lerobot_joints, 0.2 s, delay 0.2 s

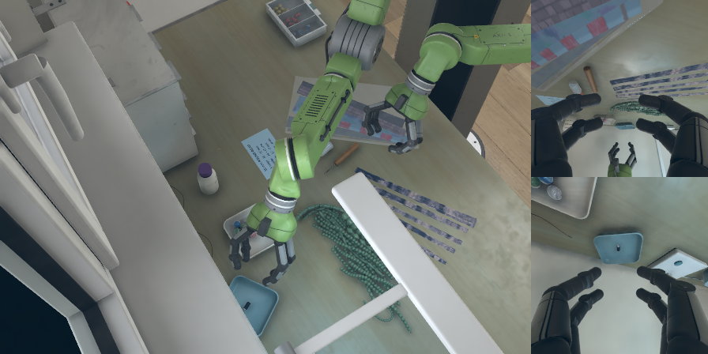R joints 12 3 31 64 16 -70 -66, 665 -329 126, 61 -17 -78, 28 96 0, 49, tips 18 -33 147, 18 33 146, -18 33 147, -18 -33 147. L joints -70 -36 44 88 0 -80 -26, 294 -131 90, 49 -31 -81, 53 85 0, 46, tips 18 31 131, 18 -31 131, -18 -30 131, -18 31 131. Torso joints 764. Camera 1046 -162 1259, -45 -16 -88, -25 97 -4
{"right_j1.pos": 11.5, "right_j2.pos": 3.3, "right_j3.pos": 30.7, "right_j4.pos": 64.5, "right_j5.pos": 16.1, "right_j6.pos": -69.9, "right_j7.pos": -65.6, "right_grip.pos": 39, "right_thumb_x.pos": 18.4, "right_thumb_y.pos": -32.6, "right_thumb_z.pos": 146.8, "right_index_x.pos": 18.4, "right_index_y.pos": 32.6, "right_index_z.pos": 146.4, "right_middle_x.pos": -18.4, "right_middle_y.pos": 32.9, "right_middle_z.pos": 146.6, "right_ring_x.pos": -18.4, "right_ring_y.pos": -32.9, "right_ring_z.pos": 146.6, "left_j1.pos": -70.3, "left_j2.pos": -36.4, "left_j3.pos": 44.1, "left_j4.pos": 87.6, "left_j5.pos": -0.1, "left_j6.pos": -80.1, "left_j7.pos": -25.7, "left_grip.pos": 37, "left_thumb_x.pos": 18.4, "left_thumb_y.pos": 31.0, "left_thumb_z.pos": 130.9, "left_index_x.pos": 18.4, "left_index_y.pos": -31.1, "left_index_z.pos": 130.9, "left_middle_x.pos": -18.4, "left_middle_y.pos": -30.2, "left_middle_z.pos": 131.0, "left_ring_x.pos": -18.4, "left_ring_y.pos": 31.2, "left_ring_z.pos": 130.6, "t1.pos": 764.1}

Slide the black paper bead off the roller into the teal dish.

{"done": true}
